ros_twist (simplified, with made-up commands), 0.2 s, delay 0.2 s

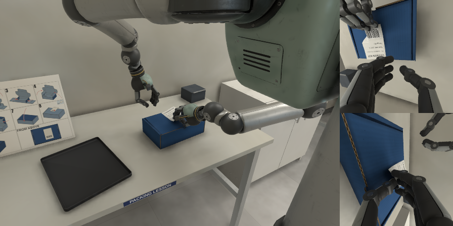R 506 -4 108, 86 7 -50, 50 3 87, 0, tips 0 -6 145, 23 -2 144, 0 7 147, -23 2 144. L 611 97 155, -3 -31 -95, 8 95 -31, 13, tips 0 16 145, 23 -15 146, 0 -14 146, -23 -14 146. Base. Camera -189 439 577, 76 -43 -48, -48 -88 2

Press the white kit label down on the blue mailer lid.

right_twist: {linear: {x: -0.024, y: 0.005, z: 0.033}, angular: {x: 0.03, y: -0.12, z: 0.00}}
right_gripper: {position: 0.000}
right_thumb: {thumb_x: 0.000, thumb_y: 0.000, thumb_z: 0.000}
right_index: {index_x: 0.000, index_y: 0.000, index_z: 0.000}
right_middle: {middle_x: 0.000, middle_y: -0.009, middle_z: -0.005}
right_ring: {ring_x: 0.000, ring_y: 0.000, ring_z: 0.000}
left_twist: {linear: {x: 0.000, y: 0.000, z: 0.000}, angular: {x: 0.00, y: 0.00, z: 0.00}}
left_gripper: {position: 0.013}
left_thumb: {thumb_x: 0.000, thumb_y: 0.000, thumb_z: 0.000}
left_index: {index_x: 0.000, index_y: 0.000, index_z: 0.000}
left_middle: {middle_x: 0.000, middle_y: 0.000, middle_z: 0.000}
left_ring: {ring_x: 0.000, ring_y: 0.000, ring_z: 0.000}
cmd_vel: {linear: {x: 0.000, y: 0.000}, angular: {z: 0.00}}
